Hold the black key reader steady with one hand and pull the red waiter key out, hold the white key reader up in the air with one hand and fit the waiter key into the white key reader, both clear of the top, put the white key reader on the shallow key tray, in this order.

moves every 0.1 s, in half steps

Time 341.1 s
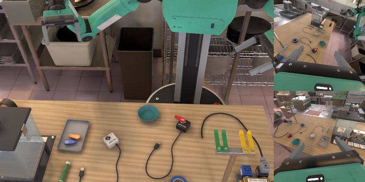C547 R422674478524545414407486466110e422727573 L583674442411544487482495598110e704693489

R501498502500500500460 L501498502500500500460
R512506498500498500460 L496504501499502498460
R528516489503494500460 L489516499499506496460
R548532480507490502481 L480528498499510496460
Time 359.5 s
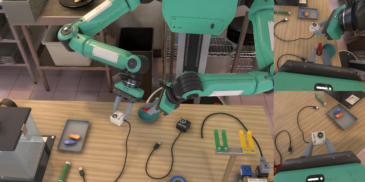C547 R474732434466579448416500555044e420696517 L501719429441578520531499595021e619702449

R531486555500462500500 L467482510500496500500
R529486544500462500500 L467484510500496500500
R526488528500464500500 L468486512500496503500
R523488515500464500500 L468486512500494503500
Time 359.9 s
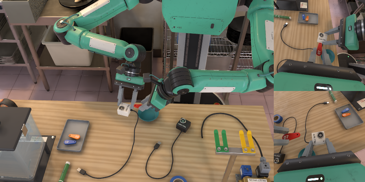C547 R479730441482579441405500530044e414693526 L493716431440578518528500596021e612700449

R522486507500462500500 L468488512500494500500
R521486506500462500500 L469488513500494500500
R519486507500466500500 L475494514500494500500
R518488506500472500500 L481500511501492502500
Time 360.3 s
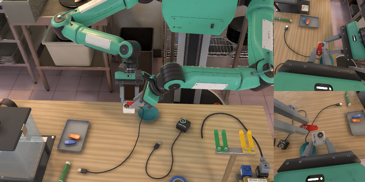C547 R483727443497579438400500504044e411690532 L486715433440578515524499597021e607698449

R514490504500478500500 L488502508501492502500
R510492502500484500500 L494502508500494503500
R507494502500490500500 L497502505498496501500
R504496502500494500500 L500502503500498500500
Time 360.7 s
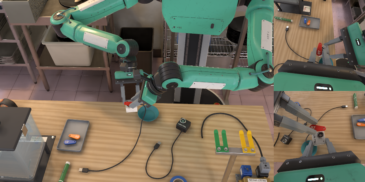C547 R485727443504579439400500494044e410689534 L485716434438577513520499598021e606699450

hold
L503498503
hold
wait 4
R505498503 L504496502
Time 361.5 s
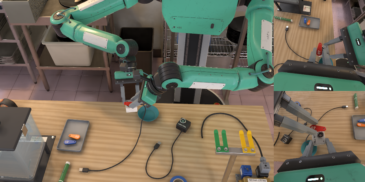C547 R485727443505579439400500493044e410688534 L485716434438578513520499598021e606699450

hold
R504496502
hold
hold
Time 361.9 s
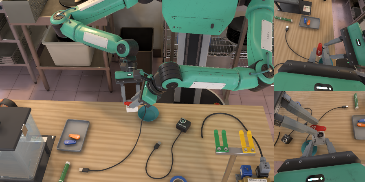C547 R485726443505579439400500493044e410689534 L485716434438578513520499598021e606699450

L496502508
L489506515
L484508519
L486508517498502501500
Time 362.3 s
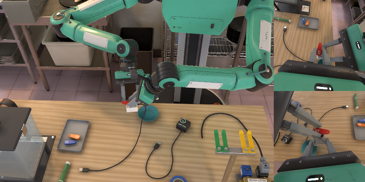C547 R485726443505579439400500493044e410689534 L482717437438578513520499598021e604699451

L489508515
L493508511
L498510507
L501510504
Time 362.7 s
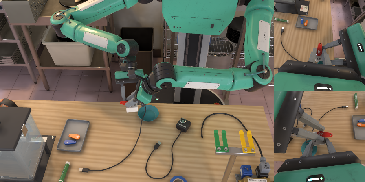C547 R485726443505579439400500493044e410689534 L480720439438577513520500598021e603701451

L503508503
L504508502
L504508502
hold
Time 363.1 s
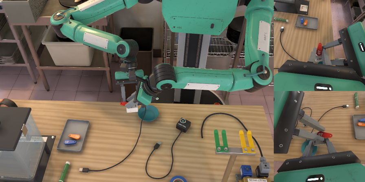C547 R485727443505579439400500493044e410689534 L480721439438577513520500598021e603702452

hold
L503500503
L503498503500500500511
hold
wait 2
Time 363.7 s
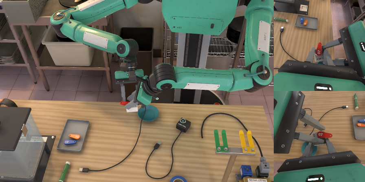C547 R485726443505579439400500493044e410689534 L480721439438577513520500598031e603702452

L503494500
L510480499
R501500502 L517464496500498500500e505492496
R496500501 L530462483500490497500
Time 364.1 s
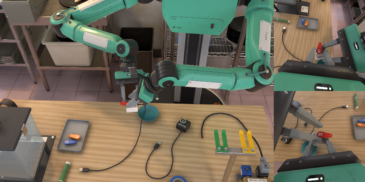C547 R485727443505579439400500493044e410689534 L483716438438577513519499598032e604701451

R487500500500502500500 L538470470502482493500
R466502497500504500500 L544482460502474490500
R445506494498508501500 L549492453502468490500
R424510491498510501500 L548498454502468490500
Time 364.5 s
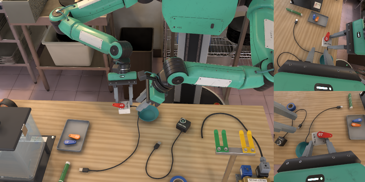C547 R476728442502579438400500497044e408687539 L492713428442581502499497600032e610697449

R410514490500512500500 L540500461502472490500
R400514490500512500500 L531500468502480493500
R397514490497514500500 L525498476502484496500
R399514489498514501500 L518498487500490497500
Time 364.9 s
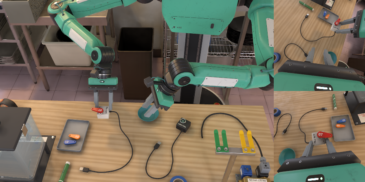C547 R457731439497579438400500505044e405684549 L497714422445584495485496599032e614695447

R399514489498512501500 L510498494499494498500
R402514489498512501500
R404514489498514501500
R418514491500512500500e496488511
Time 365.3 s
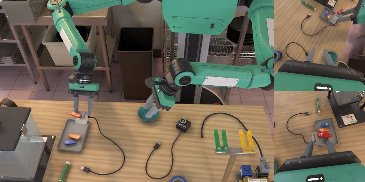C547 R433736436490578439401500516044e403682556 L498714421446584493482496598032e615694447

R435514495500508500500e498492504 L504498502
R461514497498504501500
R482516500
R496512501500502500500
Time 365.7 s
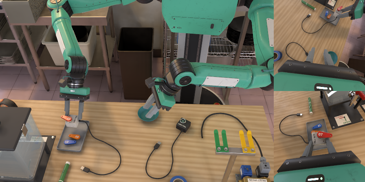C547 R425739435489578439402500518044e403681557 L498714421446584493482496598032e615695447

R501506502
hold
hold
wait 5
R506508500
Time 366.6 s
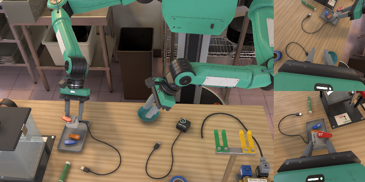C547 R425740435489578439402500519044e403682557 L498714421446584493482496598032e615695447

R507520499
R506526500
R504524502
R504520502
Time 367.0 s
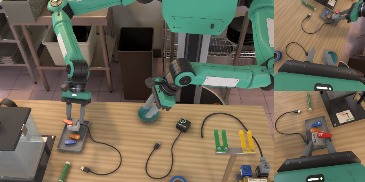C547 R426746435489578439402500519044e404684556 L498714421446584493482496598032e615695447

R503514500
R501508502501500502500
hold
R501500502
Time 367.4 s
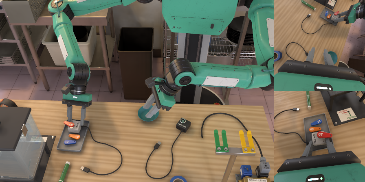C547 R426748435488579439402500519044e404685555 L498714421446584493482496598032e615695447

hold
hold
R503498503500500500511
hold
hold
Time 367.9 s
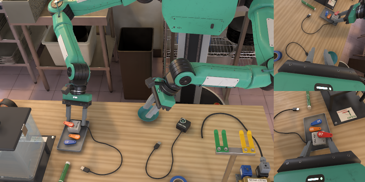C547 R426748435489579439402500519055e404685555 L498714421446584493482496598032e615695447

hold
R504494502
R504480507
R504460515
R505440522
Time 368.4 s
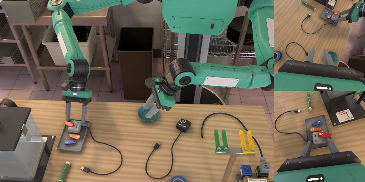C547 R426743437488579439402500519055e403683557 L498714421446584493482496598032e615695447

R508426525500500500511
R508422525
R507428523
R506442519
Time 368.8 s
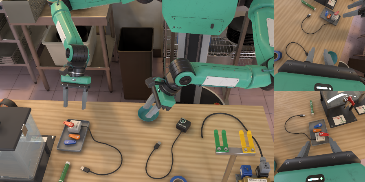C547 R427728442488579439402500519066e402678562 L498714421446584493482496598032e615695447

R504456515
R505470509
R502480506
R503490503
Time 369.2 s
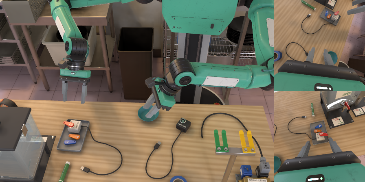C547 R427722443488579440402500519066e402676564 L498714421446584493482496598032e615695447

hold
hold
hold
hold
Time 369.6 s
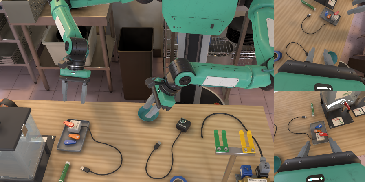C547 R428722443488579440402500519066e402676564 L498714421446584493482496598032e615695447

hold
hold
hold
hold
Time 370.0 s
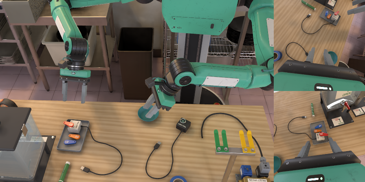C547 R428722443488579440402500519066e402676564 L498714421446584493482496598032e615695447

hold
hold
hold
hold
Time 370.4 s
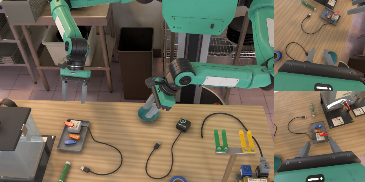C547 R428722443488579440402500519066e402676564 L498714421446584493482496598032e615695447

hold
hold
hold
hold
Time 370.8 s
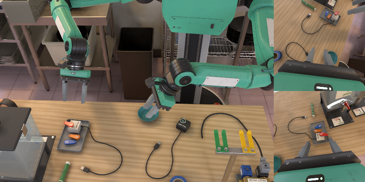C547 R428722443488579440402500519066e402676564 L498714421446584493482496598032e615695447

done
